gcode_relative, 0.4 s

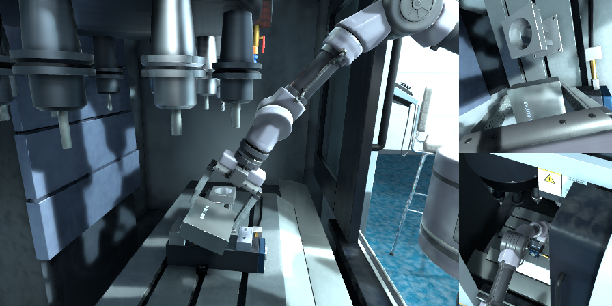R 541 -452 103, 35 -35 -87, -61 62 -50, 106. Camera 885 50 408, -59 -77 -25, -79 61 1

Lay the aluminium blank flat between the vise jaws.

G91 G1 X-3.6 Y8.9 Z-5.7 A5.7 B5.6 C0.3 S88.0
